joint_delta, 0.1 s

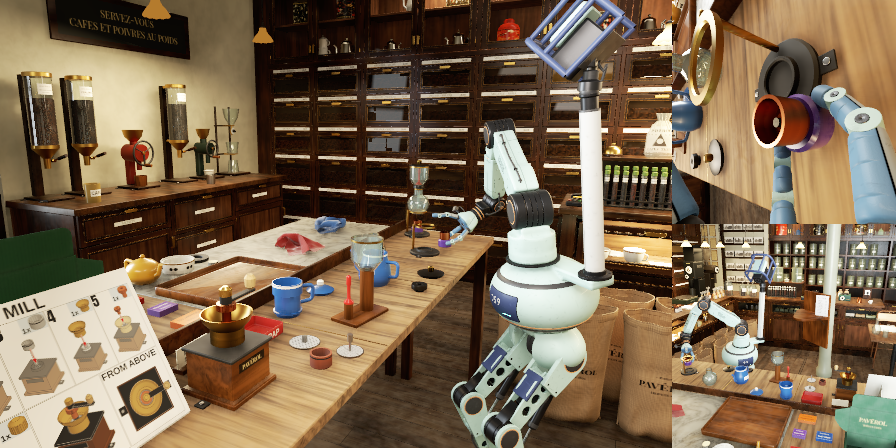R joints 110 48 108 69 72 26, -4 -482 67, 81 -12 -57, -56 8 -82, 104, tips 0 -105 132, 34 17 153, -33 17 153. Torso joints 240. Base. Camera 991 1306 536, -27 -94 -20, -96 28 0

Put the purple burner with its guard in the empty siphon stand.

R486495509518498494485i488497499m513497498 B500500500
